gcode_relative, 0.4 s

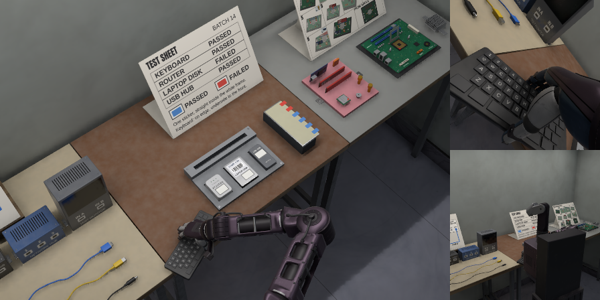R 473 -181 811, 1 2 -100, 86 51 2, 81, tips 13 -10 103, 17 89 104, 3 89 104, -11 89 102, -23 85 87. Base. Camera -257 106 2430, 50 -28 -82, -51 -86 -2

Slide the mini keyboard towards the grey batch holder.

G91 G1 X-11.3 Y-7.7 Z0.5 A-0.1 B-0.1 C-7.5 S71.3
